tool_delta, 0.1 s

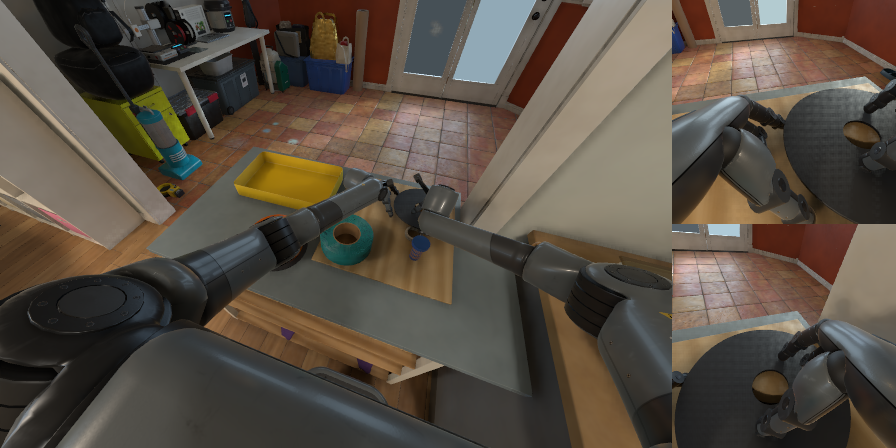R 320 588 550, -21 90 38, 90 2 44, 48, tips 18 2 125, 27 90 126, 6 44 67, -13 41 59. L 214 610 591, 53 83 -20, -29 -4 -96, 67, tips 17 10 122, 29 -103 125, 6 -44 75, -13 -40 66. Base. Camera 1438, 0 78 63, 100 0 0

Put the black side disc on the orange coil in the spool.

R496498506500499500506t499496499i501505499m500500502r500501502 L500499501500500500500t500501501i500499500m500500500r500500500
